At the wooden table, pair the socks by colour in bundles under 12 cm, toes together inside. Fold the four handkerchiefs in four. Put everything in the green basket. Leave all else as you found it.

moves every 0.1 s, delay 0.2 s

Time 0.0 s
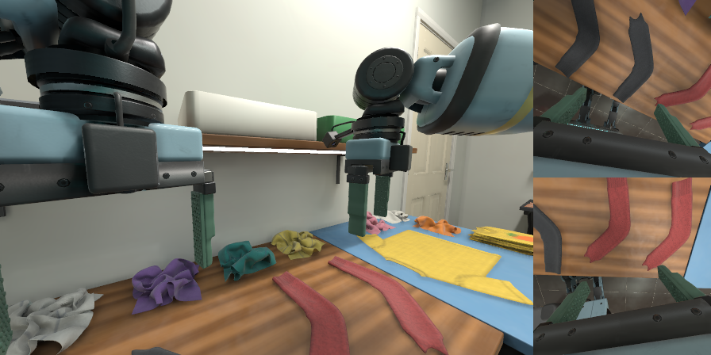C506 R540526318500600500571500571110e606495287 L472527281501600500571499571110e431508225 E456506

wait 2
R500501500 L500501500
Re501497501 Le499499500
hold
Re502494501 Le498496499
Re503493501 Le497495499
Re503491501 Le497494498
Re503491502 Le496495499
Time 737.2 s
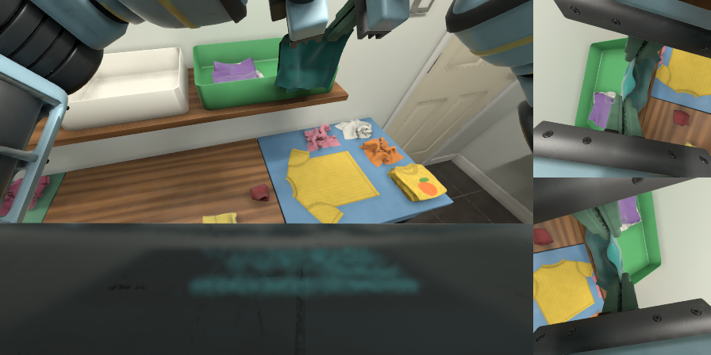C555 R530529357471570565482429568002e605535300 L514529353511568573518571432003e434515308 E500554

hold
hold
hold
hold
hold
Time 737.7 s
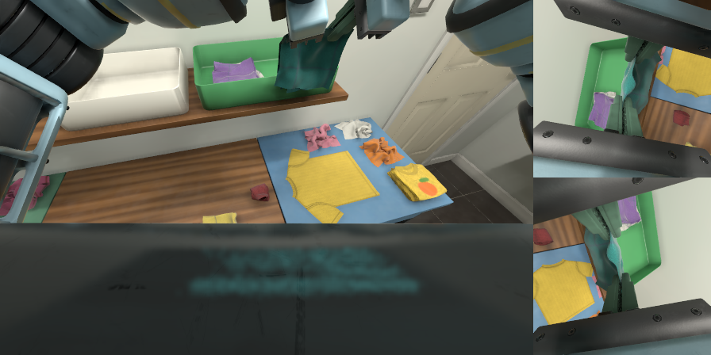C555 R530529357471570565482429568002e605535300 L514529353511568573518571432003e434515308 E500554

hold
hold
hold
hold
hold
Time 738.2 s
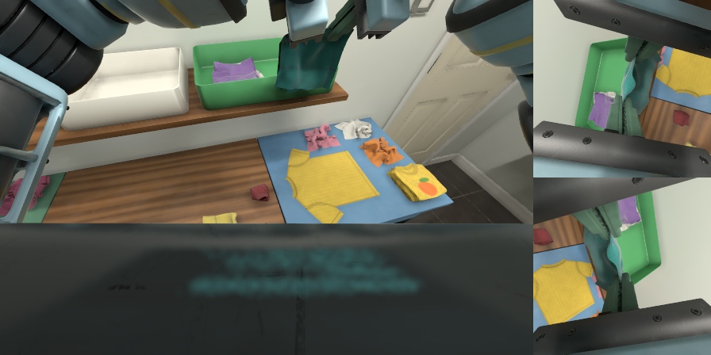C555 R530529357471570565482429568002e605535300 L514529353511568573518571432003e434515308 E500554

hold
hold
hold
hold
hold
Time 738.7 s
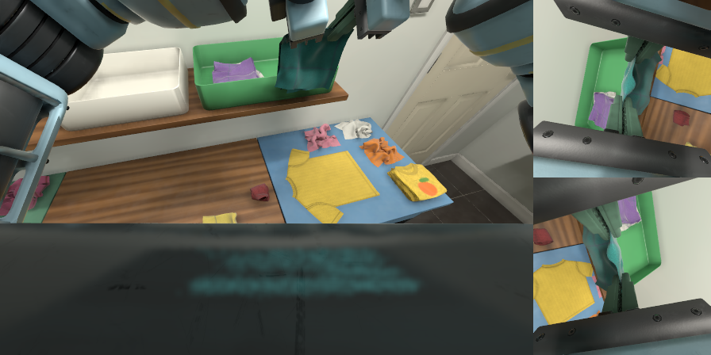C555 R530529357471570565482429568002e605535300 L514529353511568573518571432003e434515308 E500554

R500501503 L500501503
R500502507 L500502507
R501504512499500500500 L501503512499500500500
R501505515 L501504515
R501506516499500500500 L501506516499500500500
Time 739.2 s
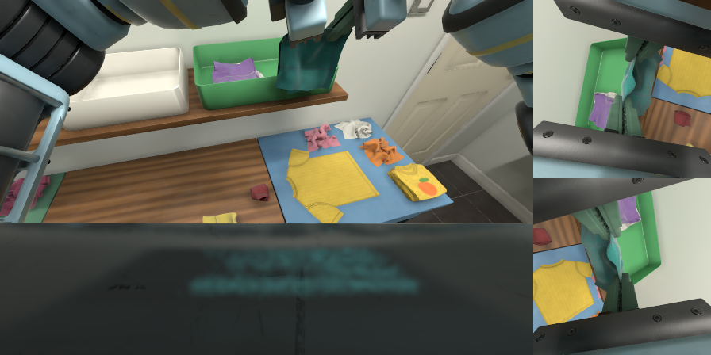C555 R530529360471570565482430569002e604536300 L514529356511568572518570431003e434516309 E500554

R501507516498500500500 L500507517499500499500
R500507516498500499500 L500506517499500499500
R500508517498500499500 L500507517498500499500
R500508517 L500508517
R500509516498500500500 L500508517498500500500
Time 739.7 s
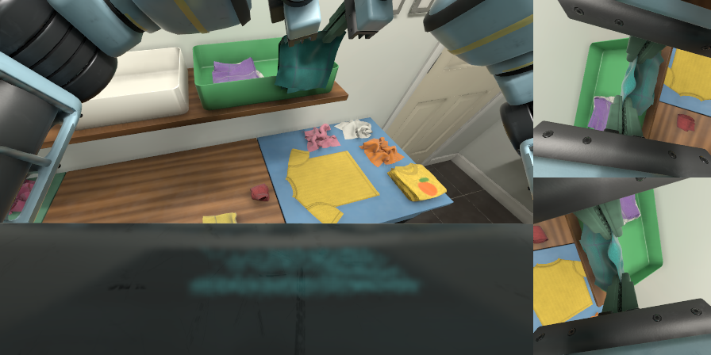C555 R531533369471573562481432571002e601537302 L514533365512570570519568429003e436519310 E500554

R500509515498500499500 L500508516498501500500
R501509515498501499500 L500509515498501499500
R500509515498501499500 L500511515498501498500
R500510515498501498500 L500511515498501498500
R500510515498501498500 L499511515498501498500
